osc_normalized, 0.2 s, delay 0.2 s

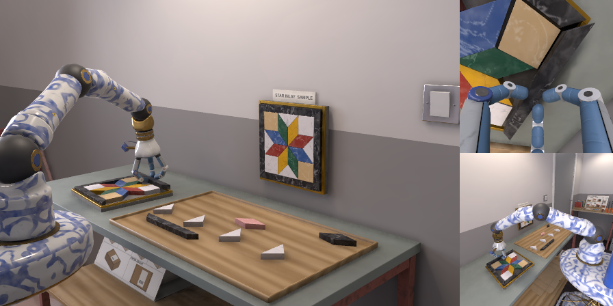R 614 296 31, 11 0 -99, 99 -11 11, 22, tips 0 -22 133, 14 11 131, -14 11 131. Base. Camera -325 -1110 491, 67 71 -22, 73 -69 -2

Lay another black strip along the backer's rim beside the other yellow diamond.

[-0.003, 0.013, -0.014, 0.012, -0.007, 0.000, 0.89, 0.000, 0.000, 0.000, 0.000, 0.000, 0.000, 0.000, 0.000, 0.000, 0.000, 0.000, 0.000]
